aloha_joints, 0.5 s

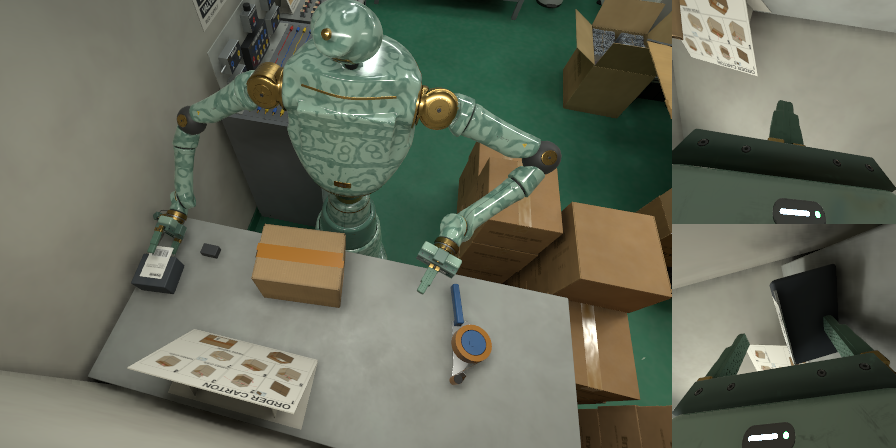R joints 14 66 -58 65 63 47 -97, 459 -570 77, 99 -3 -17, -17 1 -99, 105. L joints 39 78 -75 123 -49 -37 135, 466 288 242, 92 -37 -15, 37 93 0, 0. Torso joints 447. Base. Camera 804 136 1148, -47 -12 -87, -21 98 -2
[0.683, 1.368, -1.317, 2.144, -0.850, -0.642, 2.353, 0.00, 0.240, 1.156, -1.021, 1.137, 1.098, 0.828, -1.697, 0.95, 0.447, 0.000, 0.000, 0.000]

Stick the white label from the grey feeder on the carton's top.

[0.688, 1.361, -1.317, 2.141, -0.837, -0.640, 2.338, 0.00, 0.395, 1.081, -1.090, 0.958, 0.882, 0.826, -1.489, 0.95, 0.447, 0.000, 0.000, 0.002]
